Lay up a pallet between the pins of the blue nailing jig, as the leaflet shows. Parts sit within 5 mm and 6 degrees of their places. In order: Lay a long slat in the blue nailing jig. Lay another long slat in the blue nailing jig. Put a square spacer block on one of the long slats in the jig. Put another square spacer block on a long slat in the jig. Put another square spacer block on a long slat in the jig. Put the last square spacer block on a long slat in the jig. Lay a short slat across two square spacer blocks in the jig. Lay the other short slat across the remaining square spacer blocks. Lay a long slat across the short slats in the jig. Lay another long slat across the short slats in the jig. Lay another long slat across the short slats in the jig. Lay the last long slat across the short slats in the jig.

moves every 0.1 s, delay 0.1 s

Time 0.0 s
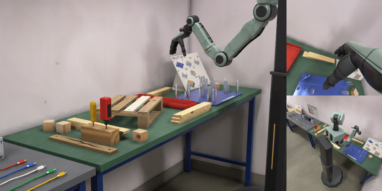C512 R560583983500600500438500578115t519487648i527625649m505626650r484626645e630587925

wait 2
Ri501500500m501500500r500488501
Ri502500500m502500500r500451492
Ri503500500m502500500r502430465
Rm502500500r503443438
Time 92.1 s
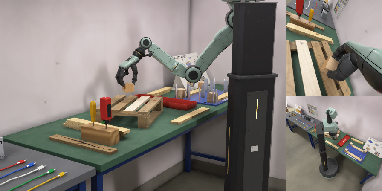C512 R476613855499600499409499458049t519522648i531590650m509590650r487551568e574602865

R512500562501507499500
R515501563501507500500t502529493i499486497
R518502562500506500500
R520502561500506499500t502528494m499487497
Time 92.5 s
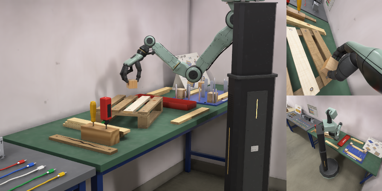C512 R482613883499600500405499468049t519522648i531590650m509590650r487551568e578604876

R522502560501507499500t502527494i498487498
R524502559501507499500
R526502559501507500500
R526502554500506500500
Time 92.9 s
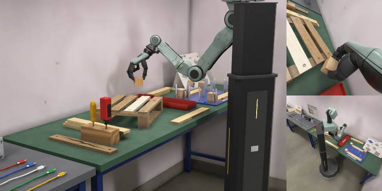C512 R492614909499600500403499477049t520522648i530590650m508590650r487551568e583605887

R517501533500504499500
R506500510
hold
R499500497501500500500
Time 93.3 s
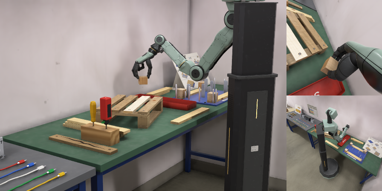C512 R498615922500600499402500482049t520522648i530590650m508590650r487551568e587605893

R500499499
R503499504
R515500524500503500500
R528501544500506500500
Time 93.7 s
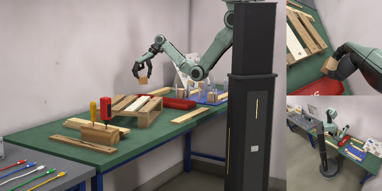C512 R499615923499600500402499483049t520522648i530590650m508590650r487551568e587605893

R537501552500507500500
R541501553500507500500
R543500550500507500500
R544500547500508499500
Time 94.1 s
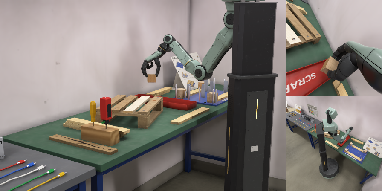C512 R515615946499600500400499493049t520522648i530590650m508590650r487551568e595606901

R546500544500508499500
R548499542501507499500
R550499540501507499500
R552499538500507500500
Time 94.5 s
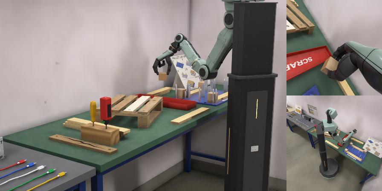C512 R532615963499600500400499503049t520522648i530590650m508590650r487551568e604606908

R553499535500507500500
R555500534501507499500
R556500532501508499500
R557500529500508499500
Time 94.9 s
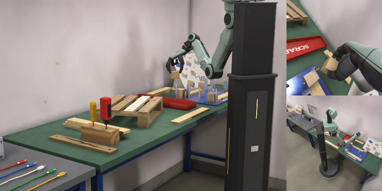C512 R559615981499600500401499516049t520522648i530590650m508590650r487551568e614606914

R558501526500507499500
R559501524500507499500
R561502522500508499500
R562502519500508499500
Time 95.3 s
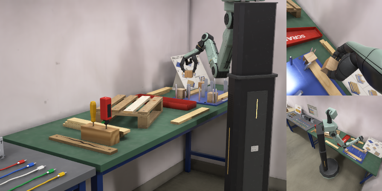C512 R581616992499600500403499525049t520522648i530590650m508590650r487551568e626605918

R562502516500507499500
R562503513500507499500
R563503510500507499500
R563503509500507499500
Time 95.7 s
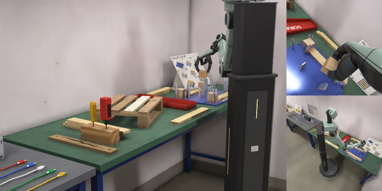C512 R612617999499600500407499538049t520522648i530590650m508590650r487551568e637604920

R563503508500508499500
R564504507500508499500
R563504506500507499500t501528493i499486497
R560504506500507499500
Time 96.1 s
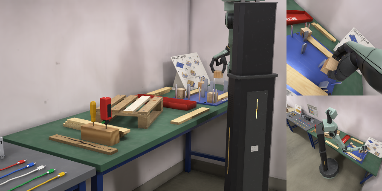C512 R641619999499600500412499548049t520522648i530590650m508590650r487551568e650603921

R552503506500506499500
R541502505500505499500
R526501503t502529493i499485497m500485496
R514501501500501499500
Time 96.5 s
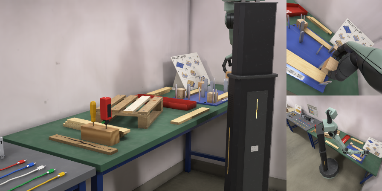C512 R662620999499600500417499555049t519522648i531590650m508590650r487551568e660599922

R507501501500501499500
R503500501
R501500500
hold
hold
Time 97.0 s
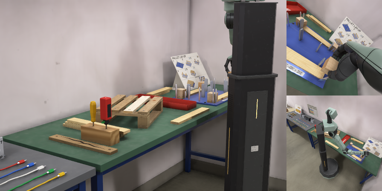C512 R665621999500600500417500556049t519522648i531590650m509590650r487551568e662598922

Rt503528494i498486498m499486496
hold
hold
R500508500501501499500
R500517500t502527494i499486497m500487496
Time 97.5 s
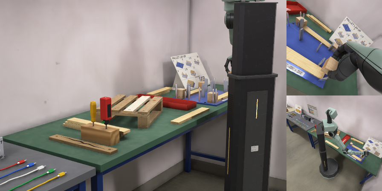C512 R665621999500600500417500556049t519522648i530590650m508590650r487551568e662599922

R500524499501501500500
R500528499
R500530500
R500530500
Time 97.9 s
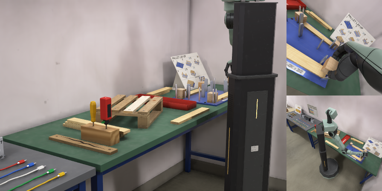C512 R665631999500600501418500557049t519522648i531590650m509590650r487551568e660602919

R500528500
R500524499
R500517499
R500510500
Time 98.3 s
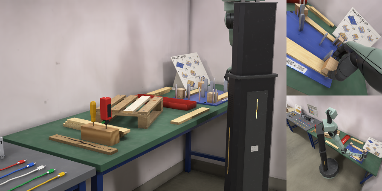C512 R665643999500600501418500557049t519522648i531590650m509590650r487551568e659604916

R500504500
R499502500
hold
R500501500
